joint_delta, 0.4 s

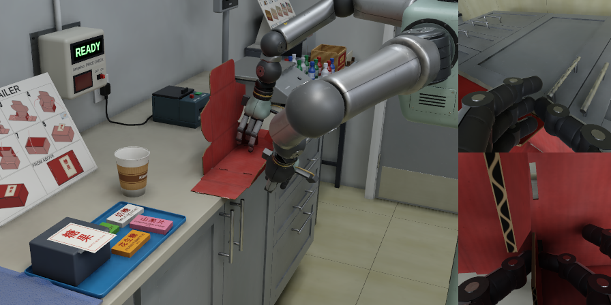R joints 96 24 -116 91 -62 -7 64, 595 -131 926, 22 -1 -98, -4 100 -2, 0, tips 0 -6 144, 23 53 146, 0 9 142, -23 37 147. L joints 78 73 -116 133 -19 -15 32, 404 148 933, 33 -58 -74, 19 81 -55, 0, tips 0 8 145, 23 -2 146, 0 -6 147, -23 -3 146. Torso joints 808. Base. Camera -89 1514 1598, 39 -84 -37, -90 -43 2

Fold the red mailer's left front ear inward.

R496491494494497494502500t500514493i500503501m500487495 L532428499387505630556501t500498499i500500500m500504499r500501500 T498
